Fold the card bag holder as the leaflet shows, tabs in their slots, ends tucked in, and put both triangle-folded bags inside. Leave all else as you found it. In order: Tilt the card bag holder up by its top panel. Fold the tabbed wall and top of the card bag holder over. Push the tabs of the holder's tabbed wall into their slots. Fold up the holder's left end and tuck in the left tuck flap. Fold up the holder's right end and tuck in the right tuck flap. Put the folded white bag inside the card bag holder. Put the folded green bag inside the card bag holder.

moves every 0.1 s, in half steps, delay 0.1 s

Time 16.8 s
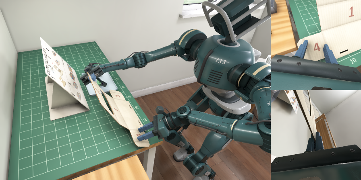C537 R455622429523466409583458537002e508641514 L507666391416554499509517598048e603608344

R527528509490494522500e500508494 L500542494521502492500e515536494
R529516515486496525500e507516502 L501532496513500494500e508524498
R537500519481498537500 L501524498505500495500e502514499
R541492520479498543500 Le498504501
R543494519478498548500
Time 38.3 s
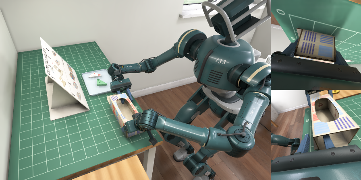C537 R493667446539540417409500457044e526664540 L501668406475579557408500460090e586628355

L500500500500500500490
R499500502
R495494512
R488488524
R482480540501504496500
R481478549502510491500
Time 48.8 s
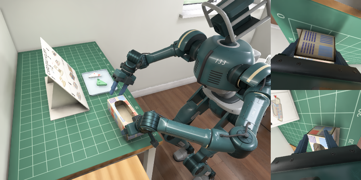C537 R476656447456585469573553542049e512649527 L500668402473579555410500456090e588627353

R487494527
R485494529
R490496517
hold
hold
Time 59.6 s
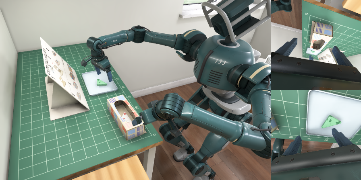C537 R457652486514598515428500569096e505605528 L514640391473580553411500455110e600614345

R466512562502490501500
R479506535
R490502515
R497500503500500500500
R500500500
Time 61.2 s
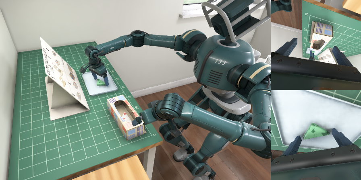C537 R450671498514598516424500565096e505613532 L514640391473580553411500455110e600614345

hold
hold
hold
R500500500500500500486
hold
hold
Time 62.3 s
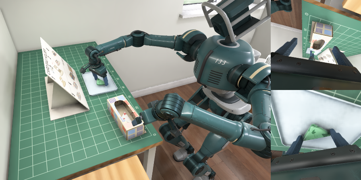C537 R450670498513598516424500565085e505613532 L514640391473580553411500455110e600614345

R507444488
R519446465500504500500
R534456443500508500500
R546466420500512500500
R552472406499514498500e498480463
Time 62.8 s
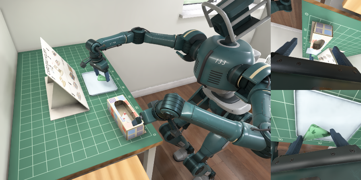C537 R455657489514598515426499568085e505608531 L514640391473580553411500455110e600614345

R555474401499514498500e498482457
R555476401500514500500
R555482401500514500500
R557486401499514498500
R557492401499514498500
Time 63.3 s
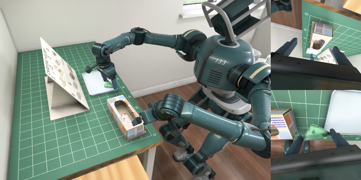C537 R470651463516598514436499577085e504604519 L514640391473580553411500455110e600614345

R557496401498514501500
R556500399498514501500
R555500399499514498500
R555500401499514498500
R553500408500514500500
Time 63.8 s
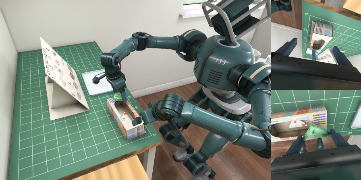C537 R485650436518598511447500585085e506604500 L514640391473580553411500455110e600614345

R541500426500512500500
R529500448500508500500
R515500473
hold
hold
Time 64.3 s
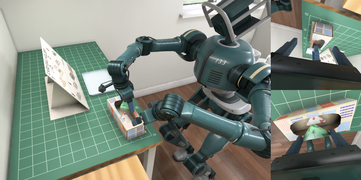C537 R493650421518598510453500588085e511604485 L514640391473580553411500455110e600614345

hold
hold
R498508501
R498520501
R498534501
R499544502
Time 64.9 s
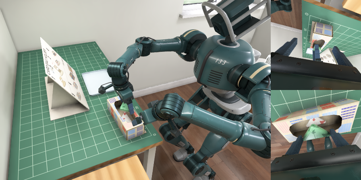C537 R493653421518598510453500588085e511605486 L514640391473580553411500455110e600614345

R499550502
R498552501
R500546500
R500538500
R500524500
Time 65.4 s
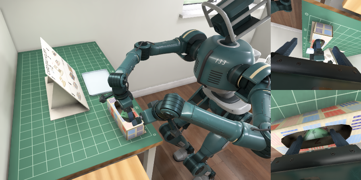C537 R493666422518598510453500588085e510611486 L514640391473580553411500455110e600614345

R500514500
R500506500
hold
hold
R500500500500500500511
hold
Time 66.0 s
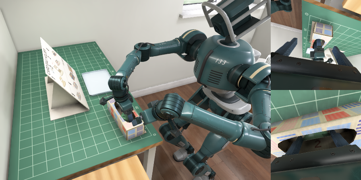C537 R493668422518598510453500588085e510613486 L514640391473580553411500455110e600614345

hold
hold
R500494500
R500484500
R500466500
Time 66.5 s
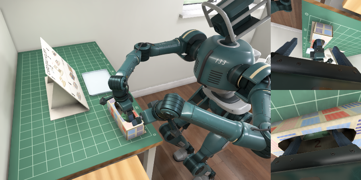C537 R493668422518598510453500588096e510613486 L514640391473580553411500455110e600614345

R500450500
R501440502
R500432508
R502428520
R504426534
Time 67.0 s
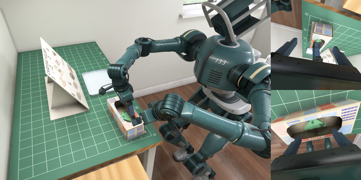C537 R493653423518598510453500588096e510606487 L514640391473580553411500455110e600614345

R505434538
R503450532e495468533
R502470520e500472521
R501488510
hold
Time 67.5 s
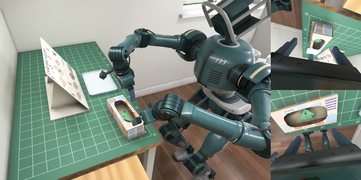C537 R494640431518598510453500588096e509597495 L514640391473580553411500455110e600614345

hold
hold
hold
hold
hold
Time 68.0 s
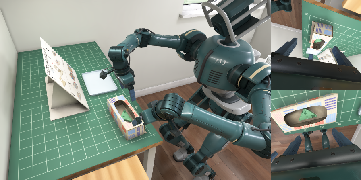C537 R494640431518598510453500588096e509597495 L514640391473580553411500455110e600614345

hold
hold
hold
hold
hold
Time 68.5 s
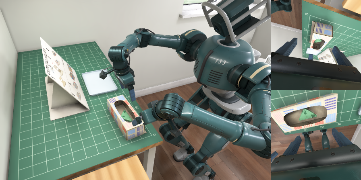C537 R494640431518598510453500588096e509597495 L514640391473580553411500455110e600614345

done
